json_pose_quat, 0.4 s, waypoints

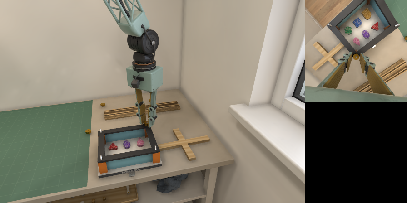R 797 -63 903, 0 0 -100, -13 99 0, 33. Base. Camera 263 -578 1404, 65 58 -48, 66 -75 -3
{"arm": {"position": [0.797, -0.063, 0.903], "rotation": [0.001, -0.065, 0.998, 0.001], "gripper": 0.033}, "base": [0.000, 0.000, 0.000]}

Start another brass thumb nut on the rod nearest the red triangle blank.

{"arm": {"position": [0.797, -0.062, 0.914], "rotation": [0.001, -0.064, 0.998, 0.001]}}
